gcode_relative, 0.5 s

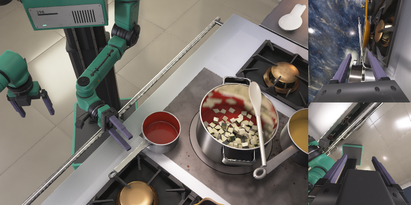R 376 -121 146, 0 0 -100, 0 -100 0, 80. L 483 159 100, 81 59 3, 14 -14 -98, 51. Camera 945 201 1012, -55 5 -83, 9 100 0

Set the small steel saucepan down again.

T1 G91 G1 X-0.3 Y-0.2 Z0.1
T2 G91 G1 X-28.7 Y-24.2 Z33.3
